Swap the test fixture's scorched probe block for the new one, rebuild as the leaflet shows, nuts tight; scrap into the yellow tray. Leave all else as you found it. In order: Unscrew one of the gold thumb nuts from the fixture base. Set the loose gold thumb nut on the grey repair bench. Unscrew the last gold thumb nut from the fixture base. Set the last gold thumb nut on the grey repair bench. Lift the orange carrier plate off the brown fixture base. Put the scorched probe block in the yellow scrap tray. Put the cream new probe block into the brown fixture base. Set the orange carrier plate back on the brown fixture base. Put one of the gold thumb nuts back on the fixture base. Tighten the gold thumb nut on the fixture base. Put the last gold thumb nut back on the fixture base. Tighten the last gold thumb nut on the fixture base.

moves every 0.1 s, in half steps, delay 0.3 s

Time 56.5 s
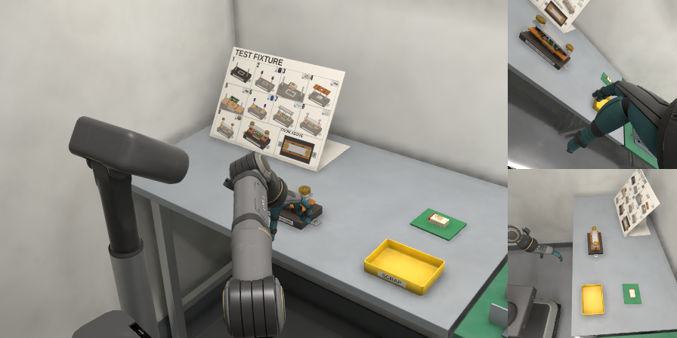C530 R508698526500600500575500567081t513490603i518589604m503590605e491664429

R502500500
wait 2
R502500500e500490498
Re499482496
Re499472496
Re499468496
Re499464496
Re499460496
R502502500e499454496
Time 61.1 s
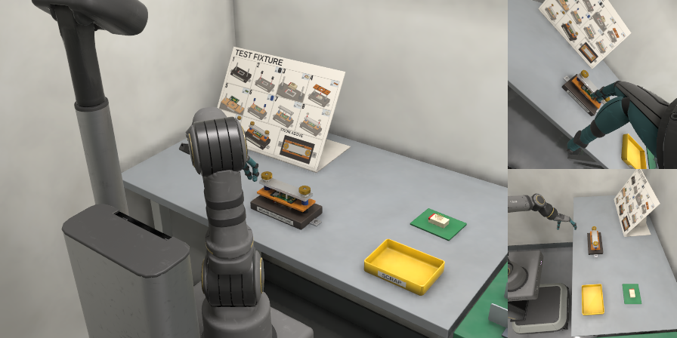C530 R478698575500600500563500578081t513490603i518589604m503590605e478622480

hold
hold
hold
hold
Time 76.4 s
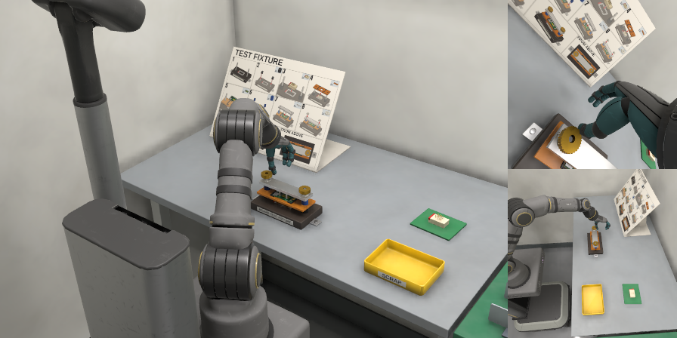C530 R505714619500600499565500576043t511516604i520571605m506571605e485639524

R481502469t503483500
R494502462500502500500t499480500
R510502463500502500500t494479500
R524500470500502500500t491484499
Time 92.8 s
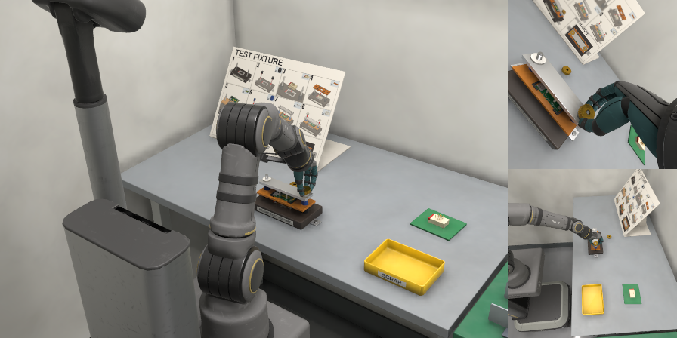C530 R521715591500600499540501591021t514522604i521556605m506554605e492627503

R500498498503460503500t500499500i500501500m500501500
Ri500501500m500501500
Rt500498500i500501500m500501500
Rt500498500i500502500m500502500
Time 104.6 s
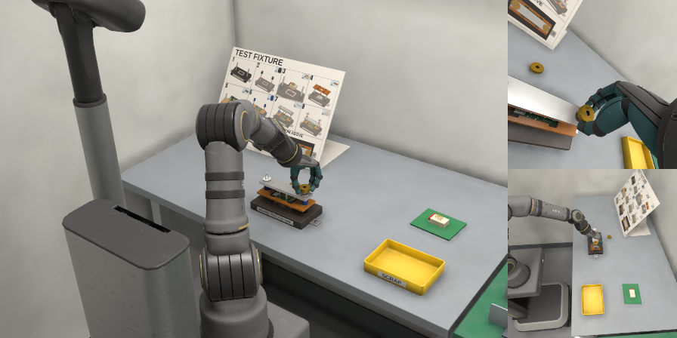C530 R521714591500600500587500549023t513520604i520556606m505554605e479629510

hold
R500496500500484500500
R500496500500466500500
R500496500500440500500t502513497
R500498500500418500500t502515496i498491497m500493497
R500498500500410500500t502512497i499492498m500494498
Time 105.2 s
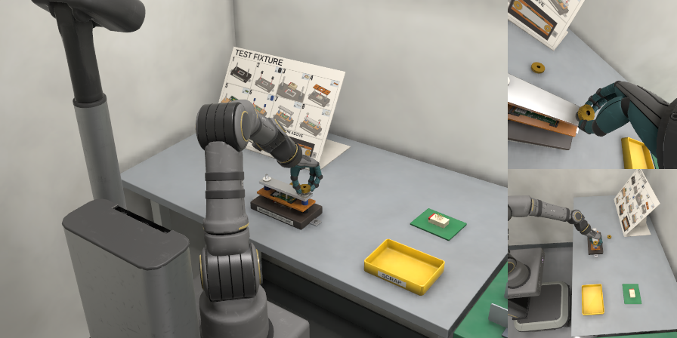C530 R521714591500600500584500554022t513520604i520556606m505554605e480628509

R500494500500418500500t502513497
R500490500502432500500t502514496i499489497m499492497
R500484498502442500500t501516495i498488496m499491496
R502476502502452500500
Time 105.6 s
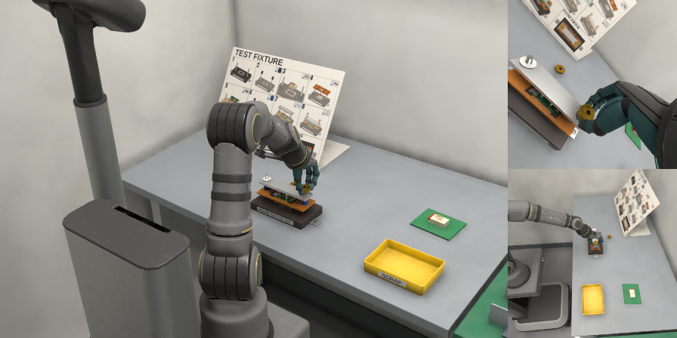C530 R521714591500600499553501585022t513521604i520557606m505554605e487627504

R507464515502466502500
R520456535i498487496
R537462566m501494498
R553492587t501509498i500496500m500497500
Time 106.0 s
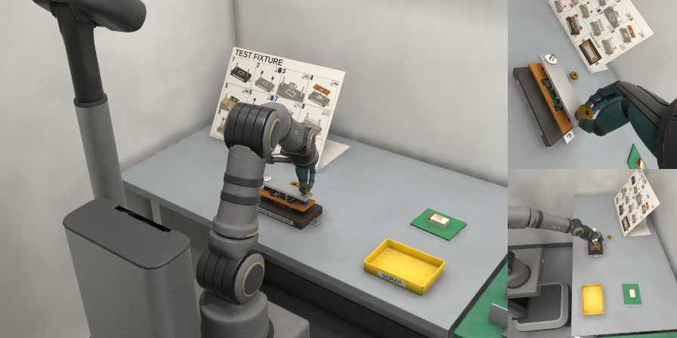C530 R522712591501600499527501596020t513522604i520556605m504552604e494627501

R559530596t499489504i502508503m501506503
R549544575t499492505i501503503m500501503
R530538545t499494504i501501502m501500503
Rt499501502i500497501m500497501
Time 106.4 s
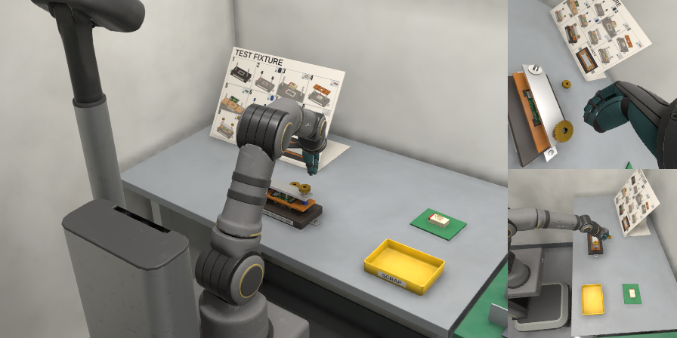C530 R528709603500600500524500597000t514536601i519547603m505546603e500632509

Rt500505500i500495500m500495500
Rt500506500i500494500m500495500
Rt500506500i500494500
R500494498500504500500t500495500i500506500m500508500
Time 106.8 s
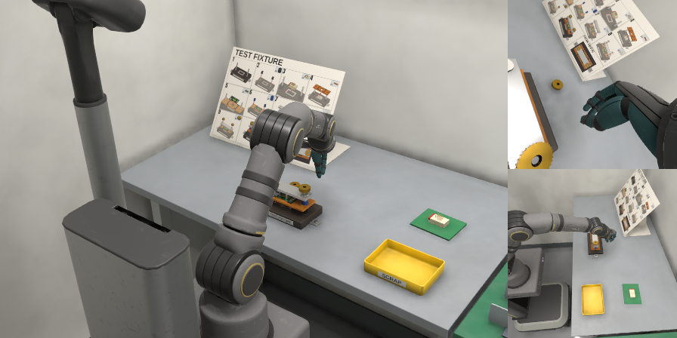C530 R532713609500600500524500597004t513530605i520547606m505546605e504637514

R497482495500510500500t500488500i500513500m500514500
R493472487500520500500t500482499i500514499m500519499
R487468476500530500500t500481500i500520500m500519500
R481472467500538500500t500484500i500517500m500516500
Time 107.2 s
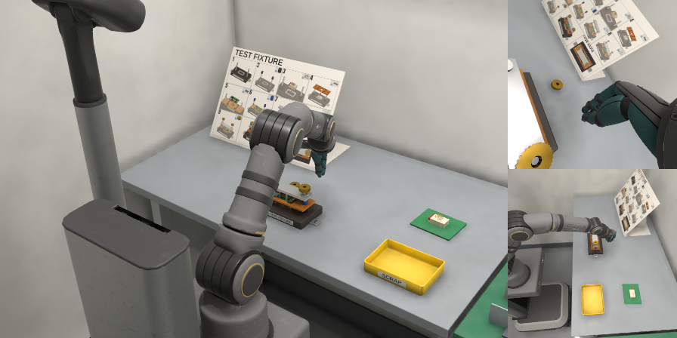C530 R532713608500600500526500597006t513530605i520548606m506549605e503636514

R478478464500542500500
R477486462500544500500
R477490462500544500500
R477494462498546500500
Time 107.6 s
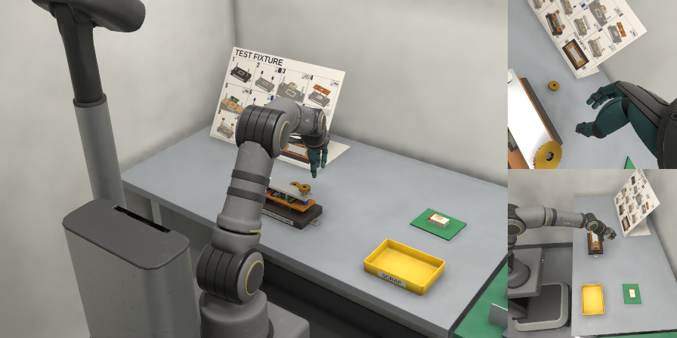C530 R530709605500600500540500592043t513512605i520567606m506568605e497633512

R477494460498546500500
R477496460500544500500
R479496461500538498500
R480498465500532498500
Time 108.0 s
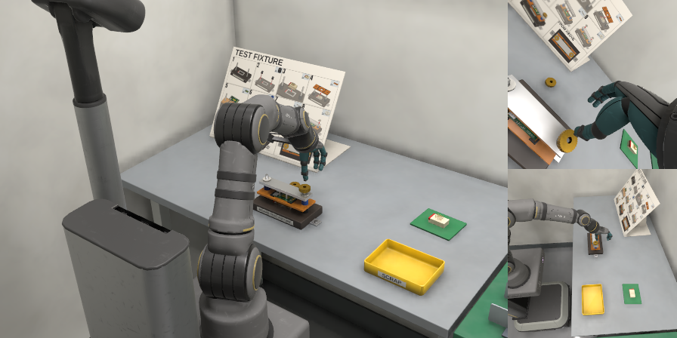C530 R526707599500600500561500579049t513509605i520570606m506571605e488629509

R483498471500524500500
R487498478500516500500
hold
hold
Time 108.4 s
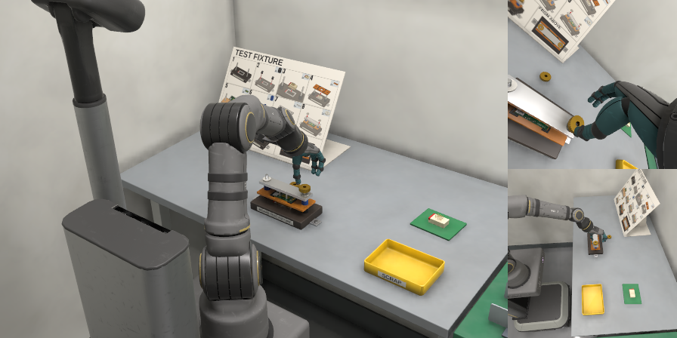C530 R522707592500600500577500564049t513508605i520570606m506571605e481627506

hold
hold
R502512500
R502526500
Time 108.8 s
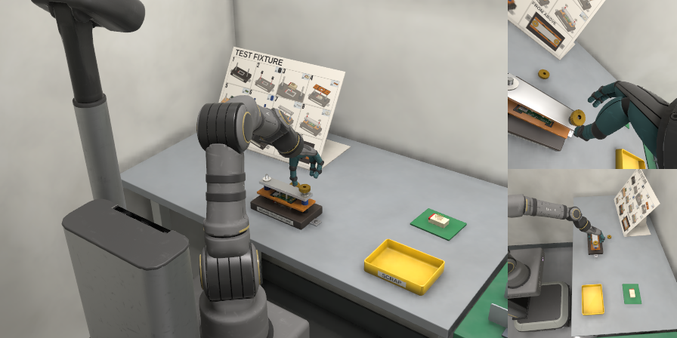C530 R521707591500600500579500561049t513508605i520570606m506571605e480626505

R502536500
R500536500
R500530500
R500524500
R502514500
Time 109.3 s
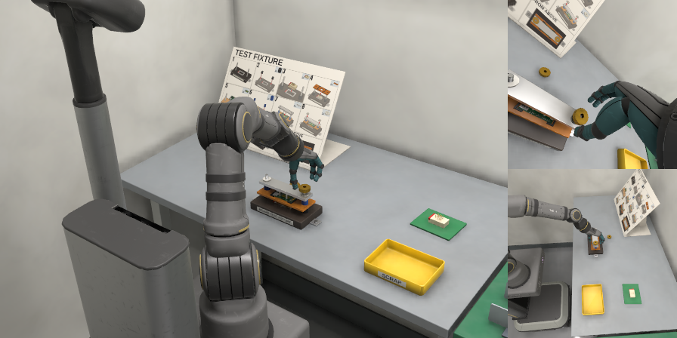C530 R521710591500600500579500561049t513508605i520570606m506571605e480627506

hold
hold
hold
R512500508
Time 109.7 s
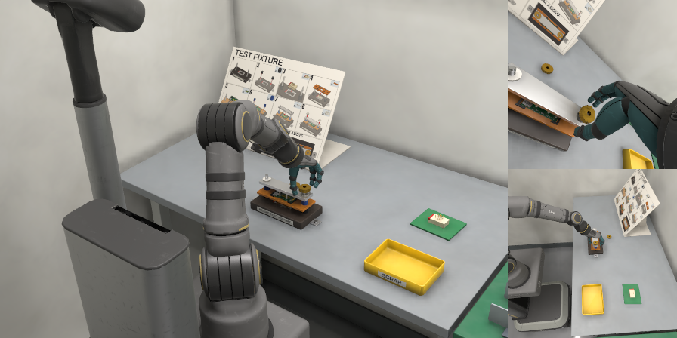C530 R521714591500600500579500561049t513508605i520570606m506571605e480628508

R523500513
R535500513500502500500
R540498506
R539498502500504500500
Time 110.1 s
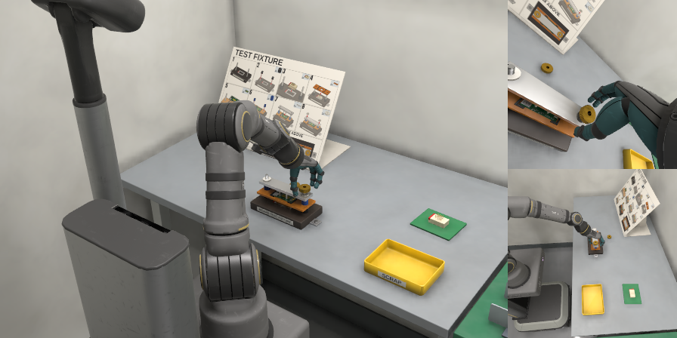C530 R522714591500600500579500561049t513508605i520570606m506571605e480628509

R540498504
R535498513500504500500t499507500
R529500520t500510500
R515500530t503511500
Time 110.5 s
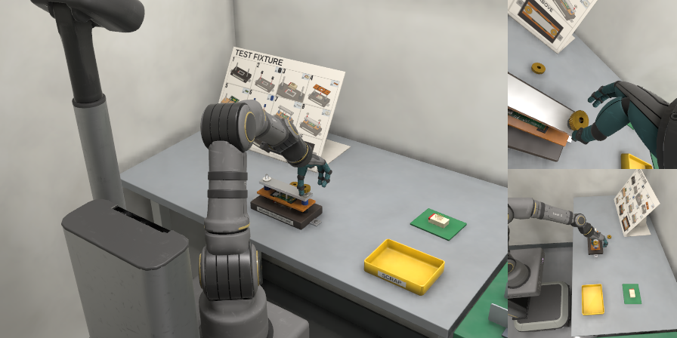C530 R527714592500600500580500560056t513501604i520570606m506571605e482629511

R500500531500504500500t505508500
R488500529t506504500
R478500523500504500500
R472500512502504500500t505497501
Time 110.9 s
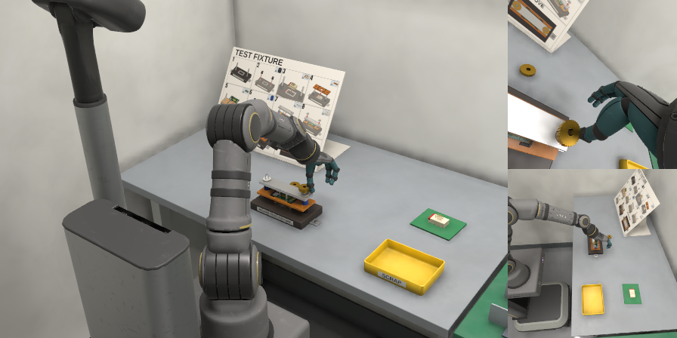C530 R531714595500600500581500559047t509511604i520570606m506571605e484631513

R469500500t504494501
R473500487500504500500t502492501
R478500476500504500500t499491501
R489500470t497491500
